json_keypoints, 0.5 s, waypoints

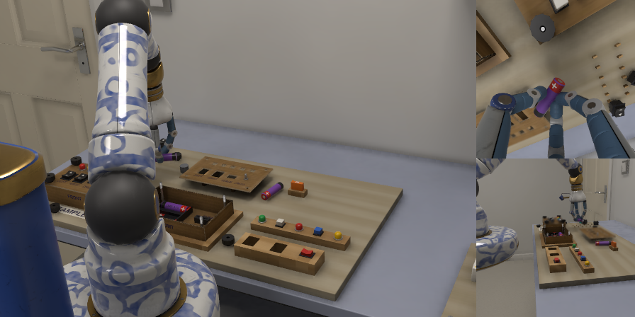R 553 295 94, 9 3 -100, 85 52 9, 9, tips 0 -22 147, 5 5 146, -6 5 146. Base. Camera -603 -592 766, 78 45 -44, 47 -88 -7
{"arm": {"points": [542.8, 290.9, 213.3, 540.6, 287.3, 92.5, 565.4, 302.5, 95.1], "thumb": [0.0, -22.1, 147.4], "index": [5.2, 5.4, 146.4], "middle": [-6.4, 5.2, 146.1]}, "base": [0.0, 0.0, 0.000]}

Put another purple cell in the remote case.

{"arm": {"points": [485.4, 250.6, 229.7, 487.5, 243.6, 109.5, 490.1, 263.4, 110.1], "thumb": [0.0, -11.3, 143.3], "index": [-4.4, -2.1, 139.8], "middle": [2.7, -1.7, 140.3]}, "base": [0.1, 0.0, 0.000]}
